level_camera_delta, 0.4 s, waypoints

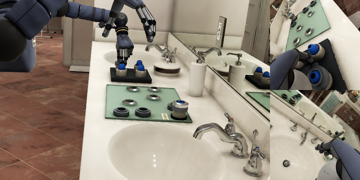R -7 162 1024, 0 100 0, 100 0 -1, 96, tips 15 -12 123, 21 106 124, 4 106 125, -13 107 122, -28 104 102. L -37 432 1861, 1 100 0, -30 0 95, 50, tips 15 -13 124, 24 -78 126, 6 -79 125, -10 -42 56, -22 -41 51. Base. Camera 497, 2 29 96, 100 -8 0

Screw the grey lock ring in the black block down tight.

R500500500 L500499500500587501485t500485498i499508499m500508498r500500500l500500500 B500500500
